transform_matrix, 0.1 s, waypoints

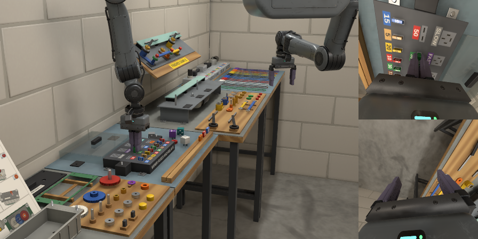R 504 -218 176, 0 0 -100, 0 100 0, 94. L 102 526 52, -1 0 -100, 52 86 0, 8. Base. Camera -1393 677 610, 94 -20 -29, -21 -98 0
right matrix: -1.000 0.000 0.000 0.504 0.000 1.000 0.000 -0.218 0.000 0.000 -1.000 0.176; gripper: 0.094
left matrix: -0.857 0.515 -0.009 0.102 0.515 0.857 0.003 0.526 0.010 -0.002 -1.000 0.052; gripper: 0.008
base: 0.000 0.000 0.000

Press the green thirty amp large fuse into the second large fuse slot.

right matrix: -1.000 0.000 0.000 0.504 0.000 1.000 0.000 -0.218 0.000 0.000 -1.000 0.175
left matrix: -0.857 0.516 -0.007 0.102 0.516 0.857 0.004 0.526 0.008 -0.001 -1.000 0.053; gripper: 0.022
base: 0.000 0.000 -0.001
